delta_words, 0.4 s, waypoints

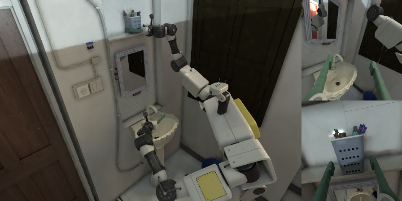R -116 258 1491, -67 1 74, 74 0 67, 120. L -13 778 1059, 25 10 96, 97 -4 -25, 124. Camera 2024, -3 53 85, 100 5 0

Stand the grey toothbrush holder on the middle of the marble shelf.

R right 30 near 30 tipnear 1 L right 1 ccw 1
